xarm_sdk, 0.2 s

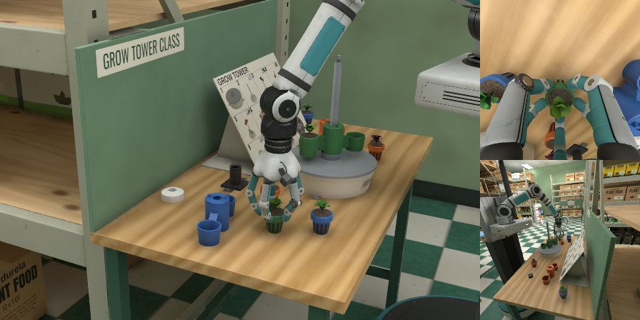R 345 496 52, 0 0 -100, 99 -14 0, 49, tips 0 -32 147, 30 -10 147, 19 26 147, -19 26 147, -31 -10 146. Base. Camera -341 1500 655, 58 -73 -37, -78 -62 2
arm.set_servo_cartesian([345.3, 495.8, 52.5, -179.9, -0.2, 81.8])
arm.set_gripper_position(262)
arm.move_thumb(0.0, -31.9, 146.8)
arm.move_index(30.2, -10.1, 146.7)
arm.move_middle(19.2, 26.3, 147.2)
arm.move_ring(-19.3, 26.4, 146.9)
arm.move_little(-30.6, -9.7, 146.4)
base.move(0.0, 0.0, 0.0)

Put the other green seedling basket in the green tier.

arm.set_servo_cartesian([345.3, 495.7, 52.1, -179.9, -0.2, 81.8])
arm.set_gripper_position(167)
arm.move_thumb(0.0, -20.2, 142.5)
arm.move_index(17.3, -6.2, 140.9)
arm.move_middle(9.4, 13.3, 141.2)
arm.move_ring(-10.4, 13.7, 140.8)
arm.move_little(-18.5, -5.7, 141.7)
